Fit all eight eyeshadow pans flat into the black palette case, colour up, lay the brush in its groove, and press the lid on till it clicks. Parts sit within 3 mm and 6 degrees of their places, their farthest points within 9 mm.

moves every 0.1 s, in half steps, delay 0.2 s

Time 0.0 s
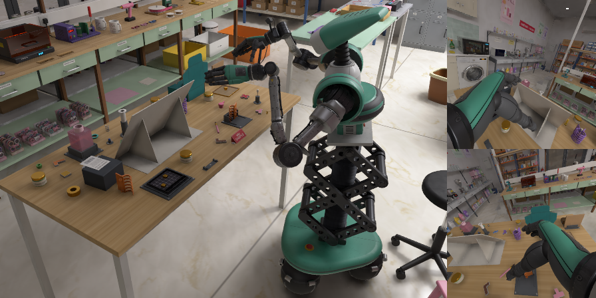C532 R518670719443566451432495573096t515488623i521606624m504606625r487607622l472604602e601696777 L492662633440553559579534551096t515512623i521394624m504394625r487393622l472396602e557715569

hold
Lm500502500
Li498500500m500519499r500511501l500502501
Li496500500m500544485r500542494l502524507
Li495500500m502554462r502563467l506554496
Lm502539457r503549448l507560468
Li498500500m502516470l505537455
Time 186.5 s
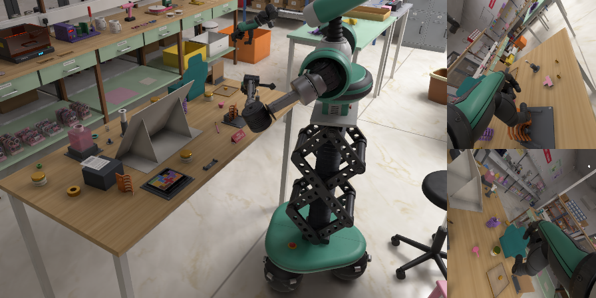C532 R515670763469594513406473479024t516520606i517574608m506543574r490540566l478539560e631649787 L528727719489596524486522403015t517474606i517432608m506457574r490460566l479461560e529689597

L531574565470516473500
L518568541472510477500
L508552518481504484500
L502534504491502492500
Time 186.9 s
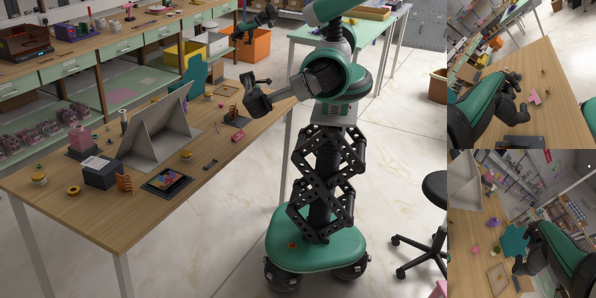C532 R515670763469594513406473479024t516520606i517574608m506543574r490540566l478539560e631649787 L537742735511599502475505403015t517474606i517432608m506457574r490460566l479461560e530689626

L498518499498500496500
L498508499
hold
hold
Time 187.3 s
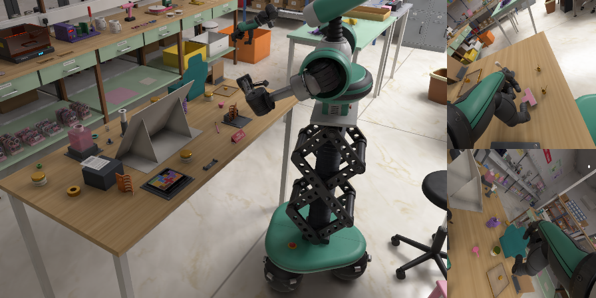C532 R515670763469594513406472479024t516520606i517574608m506543574r490540566l478539560e631649787 L538748737517598496473500404015t517474606i517432608m506457574r490460566l479461560e534690634

hold
L500504500500498500500
L501508503500496500500
L501516505500494500500
L501522505500494500500
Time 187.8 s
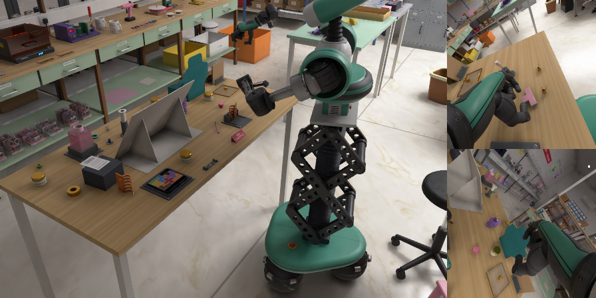C532 R515670763469594513406472479024t516520606i517574608m506543574r490540566l478539560e631649787 L538749737517599496474500403015t517474606i517432608m506457574r490460566l479461560e535691634

L501526503e504502505
L500526500e500498504
L500518500e498494503
L500512500e498496503
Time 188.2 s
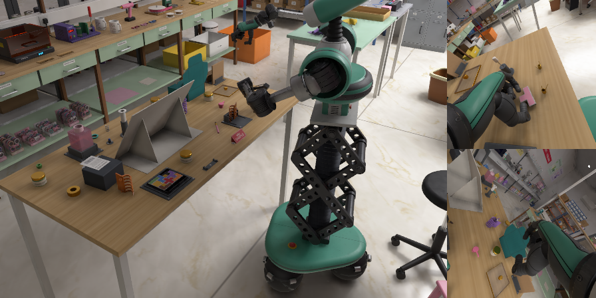C532 R515670763469594513406472479024t516520606i517574608m506543574r490540566l478539560e631649787 L538753737517598496477500403015t517474606i517432608m506457574r490460566l479461560e536692635

L500504500e499496502
hold
hold
L503496499i500500499
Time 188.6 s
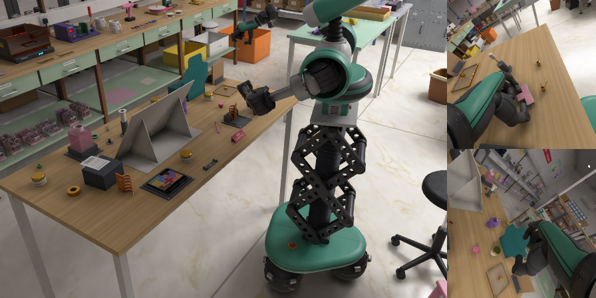C532 R515670763469594513406472479024t516520606i517574608m506543574r490540566l478539560e631649787 L538756738517599496477500403015t517474606i517432608m506457574r490460566l479461560e535691636

L505492499t500498500i500503500
Lt500495500i500505500
hold
Li501505500
